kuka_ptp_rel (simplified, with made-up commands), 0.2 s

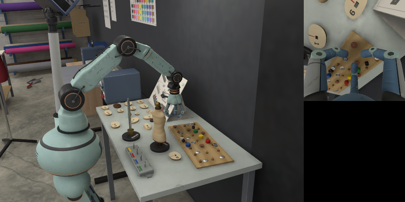R joints -2 44 85 0 48 3, 575 21 88, -1 0 -100, 100 -1 -1, 34, tips 0 -25 133, 22 12 133, -22 12 133. Torso joints 321. Base. Camera -77 -1394 782, 32 88 -35, 93 -35 -5

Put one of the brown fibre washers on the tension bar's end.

PTP_REL {A1 0.00, A2 1.73, A3 0.05, A4 -0.01, A5 -1.78, A6 0.01}
GRIP(33.6)
